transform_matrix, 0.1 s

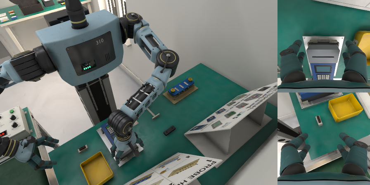R 253 -342 75, 26 62 -74, 92 -39 0, 78, tips 19 -47 131, 19 47 131, -19 46 131, -19 -47 131. L 427 -76 49, 0 0 -100, -2 -100 0, 110, tips 18 63 131, 19 -63 131, -19 -63 131, -19 63 131. Base. Camera 726 -188 741, -57 37 -73, 60 80 -6
right matrix: 0.290 0.921 0.261 0.253 0.685 -0.390 0.616 -0.342 0.668 0.000 -0.744 0.075; gripper: 0.078; thumb: 0.019 -0.047 0.131; index: 0.019 0.047 0.131; middle: -0.019 0.046 0.131; ring: -0.019 -0.047 0.131
left matrix: 1.000 -0.019 -0.001 0.427 -0.019 -1.000 0.004 -0.076 -0.001 -0.004 -1.000 0.049; gripper: 0.110; thumb: 0.018 0.063 0.131; index: 0.019 -0.063 0.131; middle: -0.019 -0.063 0.131; ring: -0.019 0.063 0.131
base: 0.000 0.000 0.000

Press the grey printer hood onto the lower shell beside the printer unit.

right matrix: 0.290 0.921 0.261 0.253 0.686 -0.390 0.614 -0.342 0.668 0.001 -0.745 0.075
left matrix: 1.000 -0.012 -0.007 0.428 -0.012 -1.000 0.001 -0.074 -0.007 -0.001 -1.000 0.064; middle: -0.019 -0.062 0.131
